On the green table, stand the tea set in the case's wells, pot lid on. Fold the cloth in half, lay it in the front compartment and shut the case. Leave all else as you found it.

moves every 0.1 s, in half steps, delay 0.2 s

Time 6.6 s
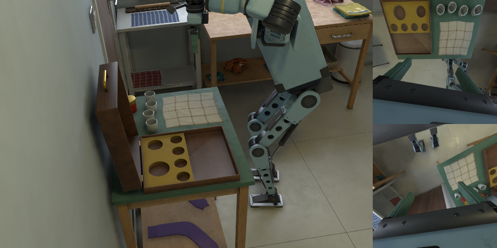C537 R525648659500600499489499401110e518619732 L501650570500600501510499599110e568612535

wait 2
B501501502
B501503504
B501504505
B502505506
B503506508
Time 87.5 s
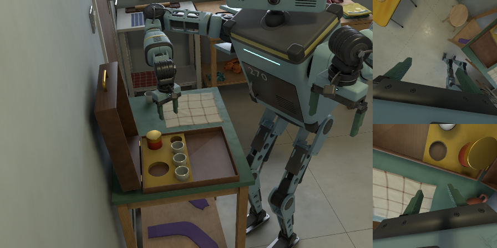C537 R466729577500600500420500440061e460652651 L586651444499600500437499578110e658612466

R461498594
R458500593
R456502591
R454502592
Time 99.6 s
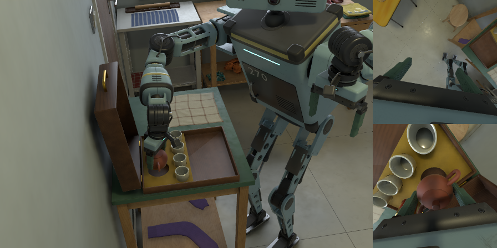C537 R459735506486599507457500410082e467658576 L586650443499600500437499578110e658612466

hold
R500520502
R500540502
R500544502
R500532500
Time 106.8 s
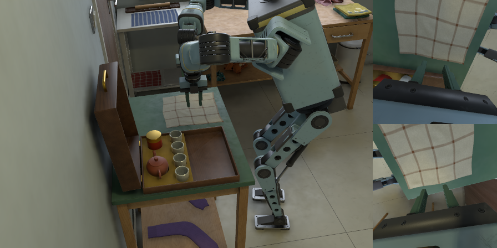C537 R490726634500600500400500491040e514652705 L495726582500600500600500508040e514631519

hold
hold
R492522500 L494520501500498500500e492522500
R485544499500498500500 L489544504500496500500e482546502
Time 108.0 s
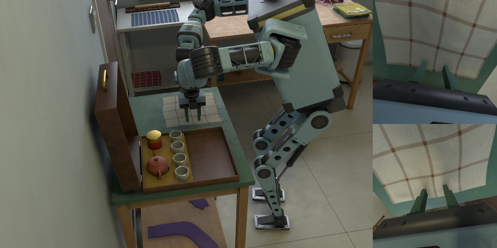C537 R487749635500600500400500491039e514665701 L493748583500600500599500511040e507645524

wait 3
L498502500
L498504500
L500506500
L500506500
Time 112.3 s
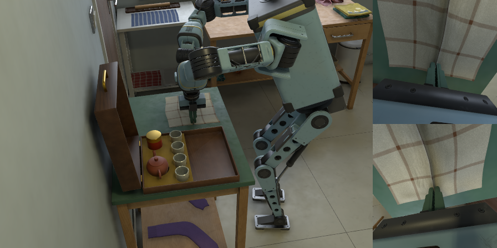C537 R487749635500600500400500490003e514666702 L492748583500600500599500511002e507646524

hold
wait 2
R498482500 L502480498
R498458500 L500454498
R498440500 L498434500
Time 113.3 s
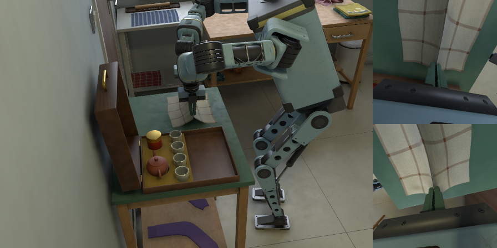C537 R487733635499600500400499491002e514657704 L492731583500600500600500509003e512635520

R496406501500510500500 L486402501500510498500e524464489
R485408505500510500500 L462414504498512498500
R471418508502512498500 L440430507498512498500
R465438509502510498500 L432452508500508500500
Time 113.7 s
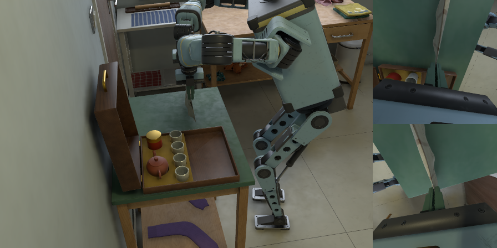C537 R486712635500600500400500499002e515646706 L488710583500600500600500501003e517627518

R465456509500506500500 L440470507500506500500
R479478507 L464488504500504500500
R492492502
hold
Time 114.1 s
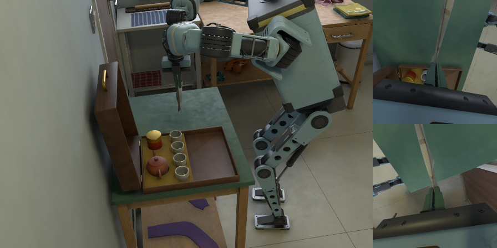C537 R479702637500600500400500504002e516642705 L477702585501600500600499496003e515625522

hold
L500500500
hold
hold
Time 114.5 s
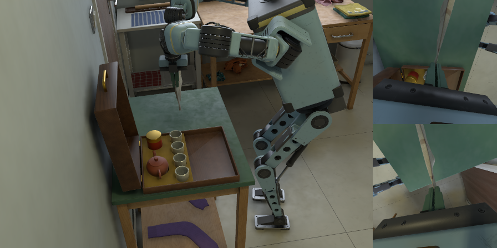C537 R479702637500600500400500504002e516642705 L477702585501600500600499496003e515625522

R500502498
hold
R500502500
hold
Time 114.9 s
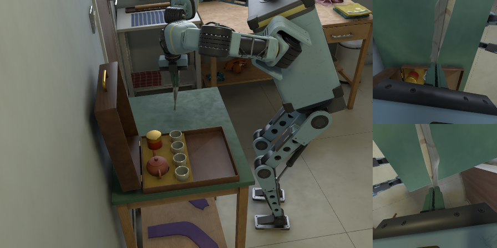C537 R479702637500600500400500504002e516642705 L477702585501600500600499496003e515625522

hold
hold
hold
hold
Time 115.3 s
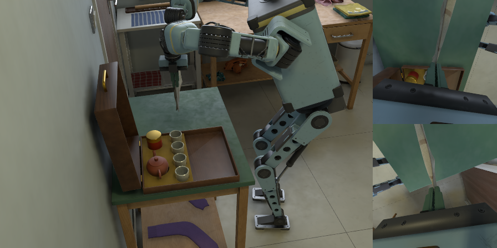C537 R479702637500600500400500504002e516642705 L477702585501600500600499496003e515625522

hold
hold
hold
hold
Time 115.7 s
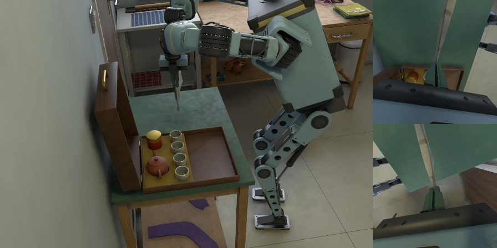C537 R479702637500600500400500504002e516642705 L477702585501600500600499496003e515625522

hold
hold
hold
hold
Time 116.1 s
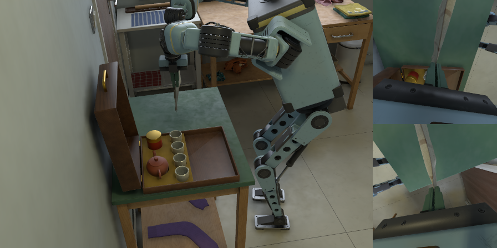C537 R479702637500600500400500504002e516642705 L477702585501600500600499496003e515625522

hold
hold
hold
hold
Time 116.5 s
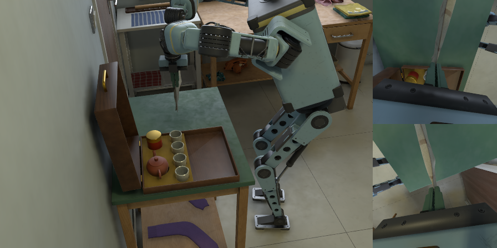C537 R479702637500600500400500504002e516642705 L477702585501600500600499496003e515625522

hold
hold
hold
hold
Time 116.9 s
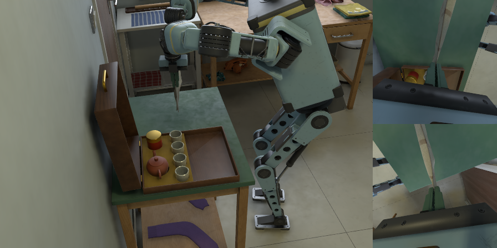C537 R479702637500600500400500504002e516642705 L477702585501600500600499496003e515625522

hold
hold
B500502502
B499506506
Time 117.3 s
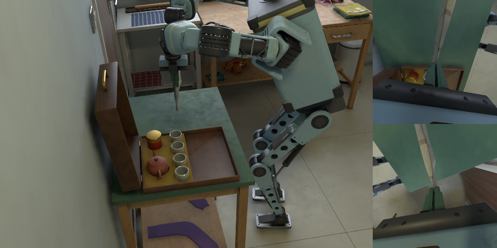C537 R479702637500600500400500504002e516642705 L477702585501600500600499496003e515625522

B499512513
B498517519
B497523525
B497527529
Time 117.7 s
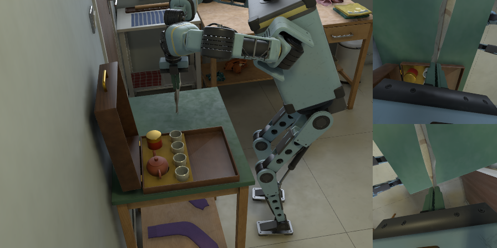C537 R478702628500600500400500500002e513642697 L478702576501600500600499499003e519625515

B497531533
B496533537
B495535539
B495535539
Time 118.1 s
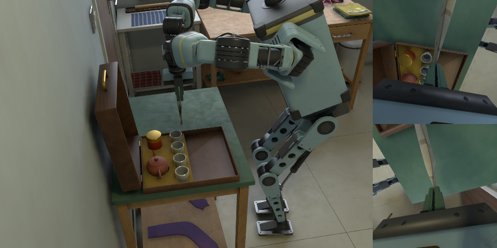C537 R479702599500600500401500489002e506642675 L484702547501600500599499511003e530625494

B495535539
B495534537
B496532535
B497529532
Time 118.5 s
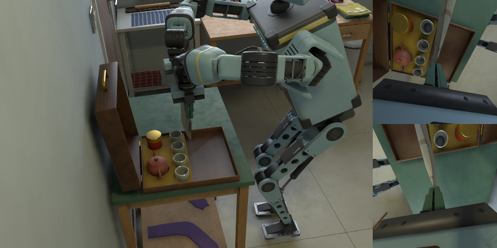C537 R483702569500600500403500478002e501642648 L495702519501600500598499522003e546625471

B497525528
B497521522
B498515516
B499509511
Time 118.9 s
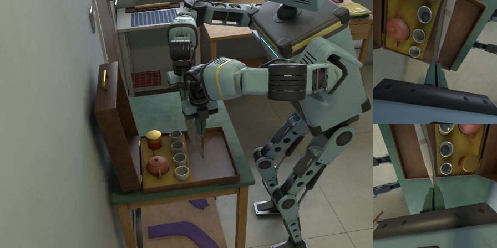C537 R488702551500600500404500471002e500642628 L503702502501600501596499529003e560626455

hold
hold
hold
hold
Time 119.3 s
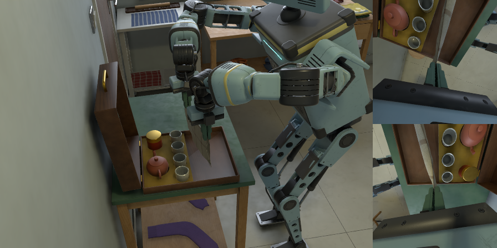C537 R489702547500600500405500469002e500642623 L505702498501600500595499531003e563625452

hold
hold
hold
hold
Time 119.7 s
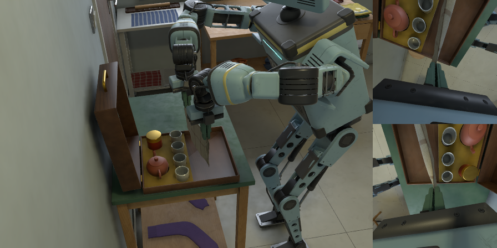C537 R489702547500600500405500469002e500642624 L505702498501600500595499531003e563625452

hold
hold
hold
hold
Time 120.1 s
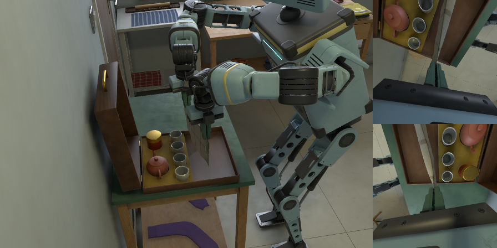C537 R489702547500600500405500469002e500642624 L505702498501600500595499531003e563625452

hold
hold
hold
hold
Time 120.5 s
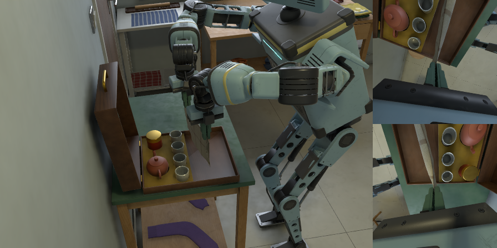C537 R489702547500600500405500469002e500642624 L505702498501600500595499531003e563625452

hold
R498528500500510500500 L483524497500508500500
R497556503500520500500 L466548495500518500500e470538504
R503574503500524502500 L464568495500522502500e465558501
R513578503499524504500 L472574496499524504500e473554500
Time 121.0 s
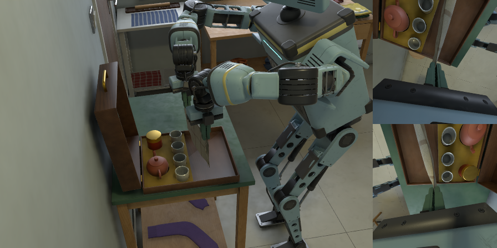C537 R489706547500600500404500474002e499645624 L503705497501600500596499527003e559629453

R530574506498514509500 L498574498498516509500
R545568509499504513500 L528572504499506515500
R551560510497500515500 L547564508499500516500
R555558509497500515500 L557560508499500516500
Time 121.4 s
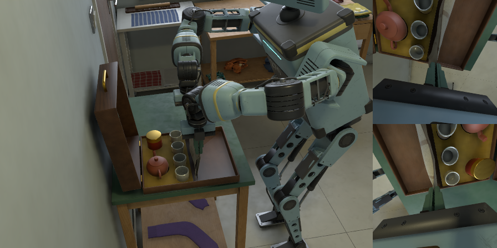C537 R493723548496600499401496487002e498651624 L499721497497600499599503513003e557638451

R555558509497500515500 L559558510497500515500
R557556508499500515500 L559556510499500515500
R551550508499500513500 L553550509499500513500
R544542507499500513500 L546542506499500513500
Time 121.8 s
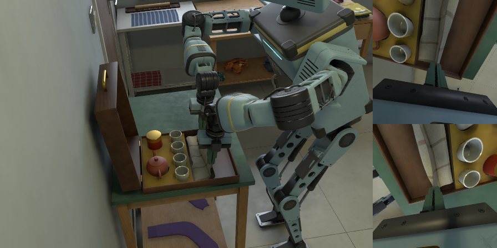C537 R507737550483599498402483487002e499655622 L513736499483599498598517513003e561642447

R538534506498500511500 L540534506498500511500
R532526505498500509500 L532526505500500508500
R517512503499500506500e505502485 L519514502499500506500
R504504501e502496491
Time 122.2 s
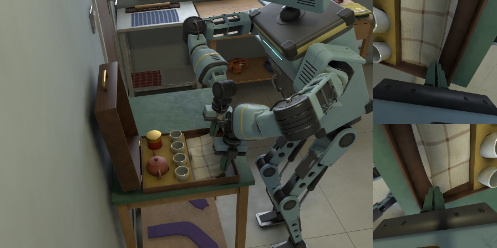C537 R515744551475597496404475487002e499659617 L522744500476597497596525513003e563648445

L500502500
hold
hold
hold
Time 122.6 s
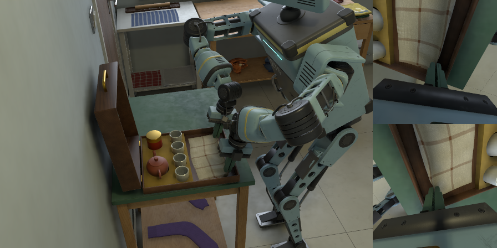C537 R516745551474597497404474487002e500659616 L523745500474597497596526513003e564649444

hold
R500498502
hold
hold
hold
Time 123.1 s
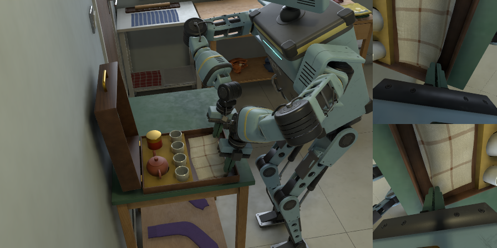C537 R516745552474597496404474487002e500658616 L523745500474597497596526513003e564649444

R500500500500500500513 L500500500500500500513
hold
hold
hold
R502488500 L502490500
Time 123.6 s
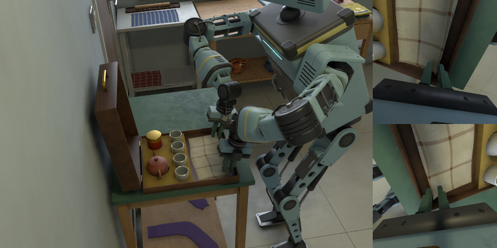C537 R516745552474597496404474487015e500658616 L523745500474597497596526513016e564649444

R504464499 L504472499
R502438500499498504500 L504456499500496500500
R498420498494496511500 L504448501502492498500
R487408495490494521500 L504442499501484496500
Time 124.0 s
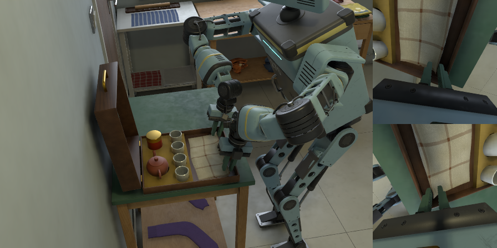C537 R516739552474596496404474487015e499654617 L523741500474597497596526513016e566645444

R471398488489492525500e507424515 L502436500503476495500
R453398481487490527505e510426518 L502432500505472495500
R438404478487490527500e509438525 L502430498505472495500
R427412475487492527500e506454527 L502432498503472493500
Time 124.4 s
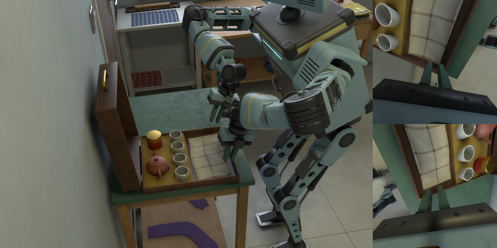C537 R512719550460591488411458484015e501639621 L524727500477597495593523527016e570637443

R420416472487492527500 L501436494503472493500
R418418470487490527500 L499442488505470495500e524482497
R420420470487490525500e509466525 L498450482505470495500
R420416470487490525500 L498456474505470493500
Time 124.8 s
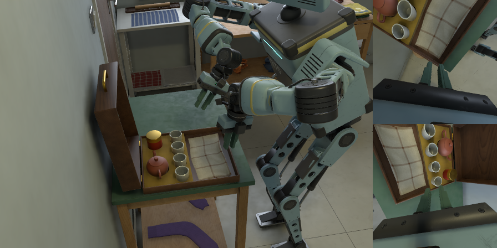C537 R494697544442577475424437483020e502630627 L524711499483598494585517550016e575631443

R420414472487492527500 L497462468505472495500
R420418472487492527500 L496472460505472495540
R420418472487490527500 L494480452503470493540
R420416472487490525500e505486513 L492488444503470493539
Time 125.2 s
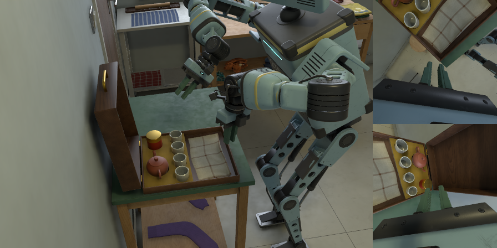C537 R476679538430562465439422485020e504625631 L524703492488599495573512568020e581630440

R420416472487492525500e506486507 L491494439503472495500
R422416472487490527500 L492498434505472495500
R424418471487490527500 L494500432505470495500
R420420468487490527500 L491500430503470495500
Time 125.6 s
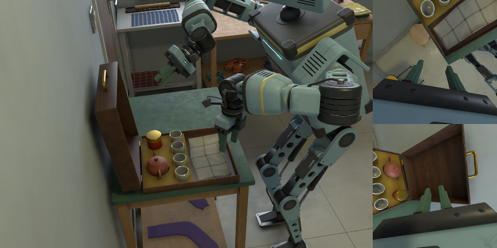C537 R459661532422543455457411489020e505623633 L522701479494600497556506582059e587632437

R416434461487490527500 L492500432503472495500
R419454456487492525500e492526465 L490500435503474495500
R432476457489492523500e492530465 L491500440503476495500
R454492467491494516500 L495500458503482495500e507512494
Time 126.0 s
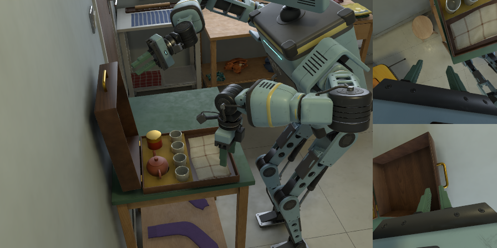C537 R441646524419523446476403495020e504626629 L520701465498600499538502593059e591635436

R481500486 L498500482e502508498
hold
hold
R500498500
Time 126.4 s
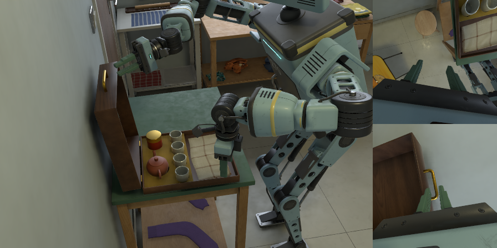C537 R435645520419516444483402497020e503630625 L519701459500600500530499595059e592636435

hold
R500502498
hold
hold
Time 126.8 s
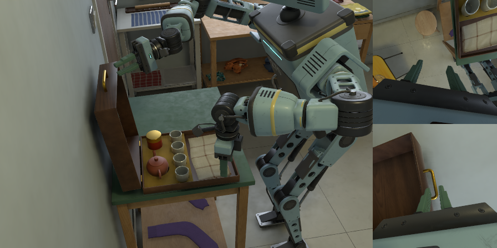C537 R435645520419516444483402498020e503630625 L519701459500600500530500595059e592636435

hold
L498500500
hold
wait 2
R483504489
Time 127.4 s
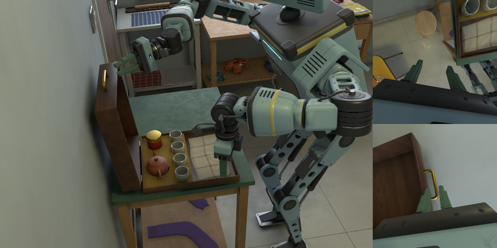C537 R435645520419516444483402498020e503630625 L519701459500600500530500595059e592636435

R464508477
R454510469
R452508467 L500500500
R461508471
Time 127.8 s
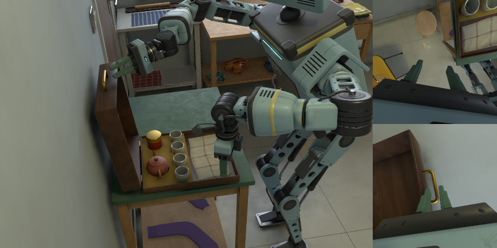C537 R427647515419516444483402498020e503633618 L519701459500600500530500595059e592636435

R473506479
R486502491
hold
hold
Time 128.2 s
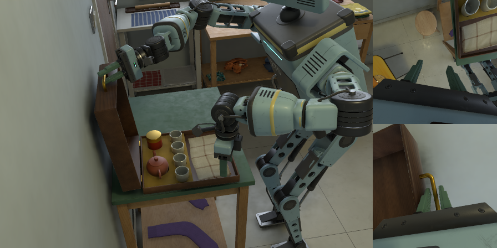C537 R422648512419516444483402498020e504637610 L519701459500600500530500595059e592636435

R500500500500500500486
R500500500
hold
hold
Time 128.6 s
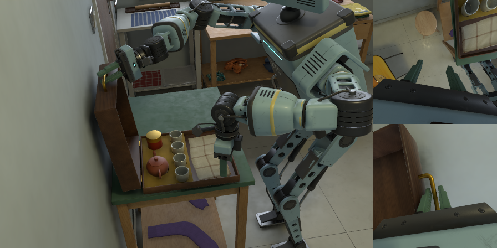C537 R422648512419516444482402498010e504637610 L519701459500600500530500595059e592636435

R504498501
R530494506501500496500e502474518 Le498500500
R561492509503500487504
R589494514506500480500
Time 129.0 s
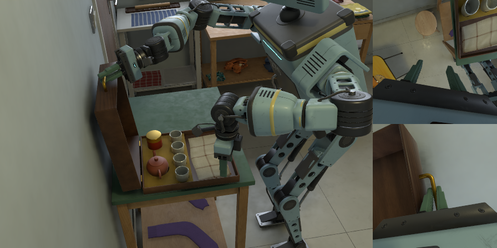C537 R426647512419518443480402498010e504635612 L519701459500600500530500595059e592636435

R604496517506500478500
R610502517505498476500
R610508517505498476500e511458530
R610516517507500476500e513462522
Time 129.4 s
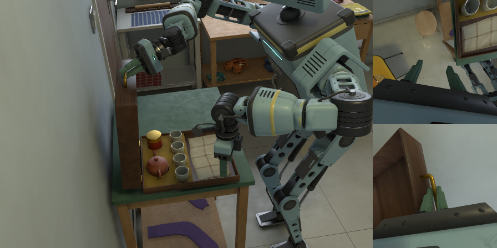C537 R448647515424532444464407496010e505626621 L519701459500600500530500595059e592636435

R610522517507500476500e512470516
R608530516505498476500e509478512
R606536516505498476500e508482509
R604542517507500474500e505490503
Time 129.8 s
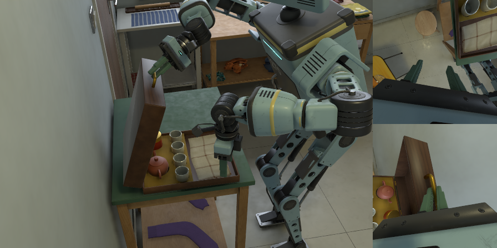C537 R472653518431546445448415494010e507619625 L519701459500600500530500595059e592636435

R599550516507500474500e502498498
R597556514505498474500e501502494
R593562515505498474500e498508490
R589568514505500474500e495516485
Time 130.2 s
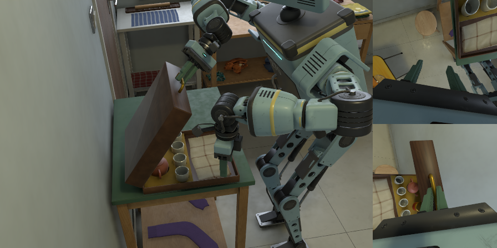C537 R491662521439558446435425492010e508618625 L519701459500600500530500595059e592636435

R585574513505500476500e491524479
R580584512505500474490e489530478
R576586510505500474504e489534476
R570590510505500474500e486546474
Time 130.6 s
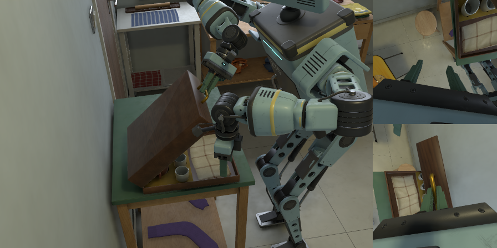C537 R512680524453571448421440490010e506623621 L519701459500600500530500595059e592636435

R563592509503500475500e486554474
R557594508503500475500e485556479
R553596507503500475500e486564481
R546598506503500475500e488568482
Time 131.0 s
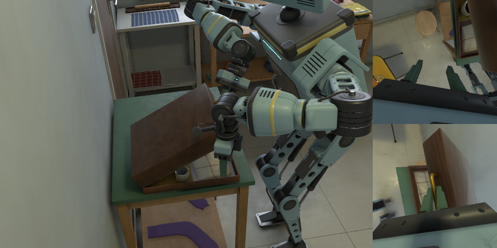C537 R525701525467580450411456488010e503633616 L519701459500600500530500595059e592636435

R540598506503502475500e489574486
R532588505502502479500e492568491
R523576503503502483500e493560497
R515558503501502485500e496546501
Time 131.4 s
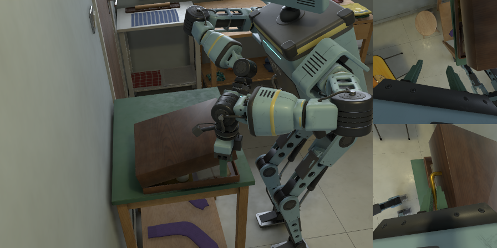C537 R533721526481585452405471487010e501649613 L519701459500600500530500595059e592636435

R511546502499502488500
R506534501500502492500
R504524501501502494500
R504518501
